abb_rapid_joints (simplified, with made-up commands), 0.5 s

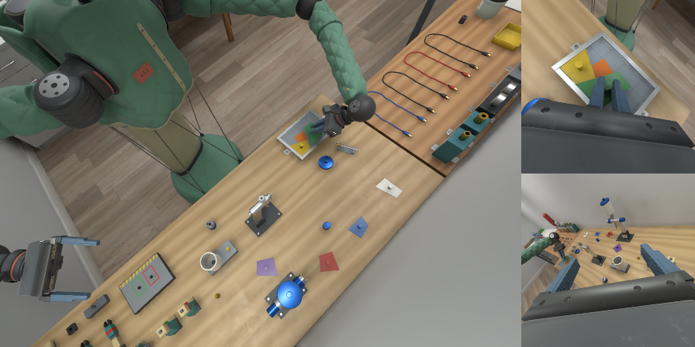R joints 80 137 -86 138 -29 24 -47, 390 -596 350, 87 36 -33, 28 -92 -27, 110. L joints 71 37 -84 90 -65 102 -112, 691 131 64, -68 -17 -72, -23 97 0, 14. Torso joints 630. Base. Camera 829 -409 911, -27 31 -91, 90 43 -12
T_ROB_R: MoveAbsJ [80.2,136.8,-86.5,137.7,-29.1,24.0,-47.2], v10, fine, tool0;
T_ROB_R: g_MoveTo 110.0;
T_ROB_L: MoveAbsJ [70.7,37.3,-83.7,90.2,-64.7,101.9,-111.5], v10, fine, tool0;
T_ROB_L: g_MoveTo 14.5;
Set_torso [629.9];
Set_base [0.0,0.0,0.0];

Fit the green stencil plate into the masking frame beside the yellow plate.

T_ROB_L: MoveAbsJ [70.2,36.3,-84.5,89.3,-66.8,103.1,-114.8], v40, fine, tool0;
T_ROB_L: g_MoveTo 0.0;
Set_base [0.0,-0.1,0.0];
